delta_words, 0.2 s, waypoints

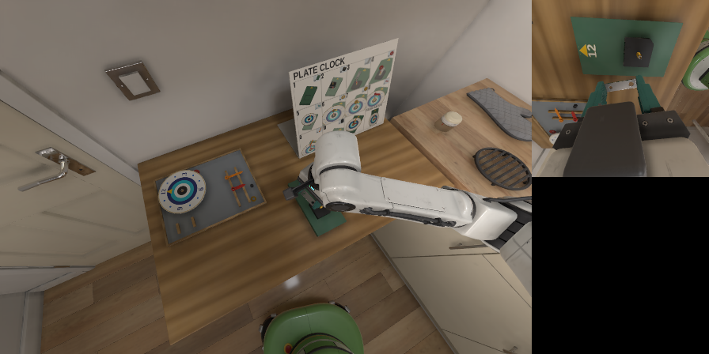R 131 504 180, 0 100 0, 62 0 -78, 54. Base. Head -10 64. Camera 598, 0 90 44, 100 0 0

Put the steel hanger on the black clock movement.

R right 36 down 5 away 3 cw 11 close 10 B500500500
